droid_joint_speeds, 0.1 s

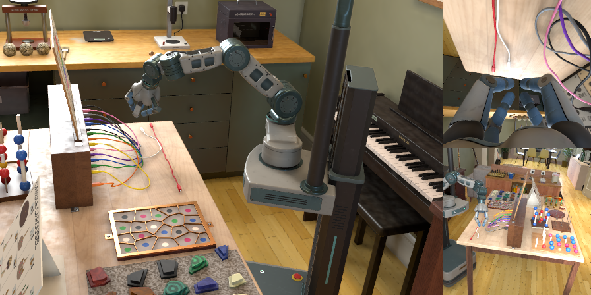R joints 83 -106 42 68 47 47 -17, 623 -134 107, 37 -39 -84, 92 5 38, 23, tips 0 -21 158, 21 0 157, 0 21 157, -20 0 157. Torso joints 554. Base. Camera 37 1670 925, 12 -88 -45, -98 -17 7

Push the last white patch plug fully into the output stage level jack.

[-0.04, 0.20, 0.29, -0.33, 0.19, 0.24, 0.13, 0.86, 0.000, 0.000, 0.000, 0.000, 0.000, 0.000, 0.000, 0.000, 0.000, 0.000, 0.000, 0.000, -0.003, 0.000, 0.000, 0.00]
